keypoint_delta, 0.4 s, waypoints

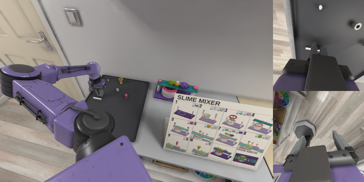R 452 408 -242, 0 100 0, 53 0 -85, 94. L -252 614 560, 0 100 0, 98 0 -22, 14. Base. Head 58 46. Camera 648, 0 72 69, 100 0 0

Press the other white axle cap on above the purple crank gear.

R500500500 L666443501485500502513500500 B500500500 E499500
